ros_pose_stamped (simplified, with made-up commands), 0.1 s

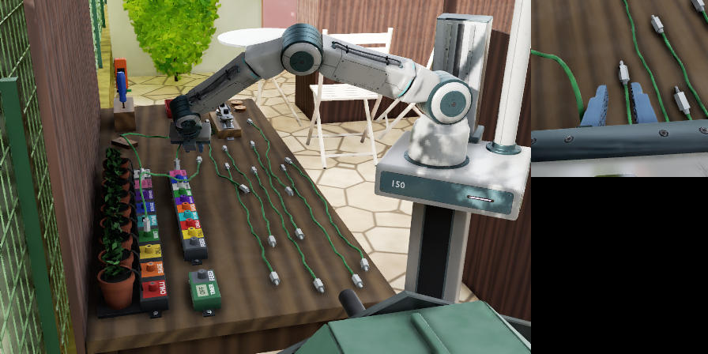R 166 -672 67, -63 -31 -71, -43 90 -1, 29. Base. Camera 1598 255 699, -83 -40 -39, -44 90 0
pose: {position: {x: 0.1658, y: -0.6724, z: 0.0668}, orientation: {x: 0.204, y: -0.902, z: 0.088, w: 0.370}}
gripper: {position: 0.0286}
base: {forward: 0.0000, left: 0.0000, turn_left: 0.000}

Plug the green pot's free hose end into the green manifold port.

pose: {position: {x: 0.1350, y: -0.6830, z: 0.0407}, orientation: {x: 0.237, y: -0.893, z: 0.102, w: 0.368}}
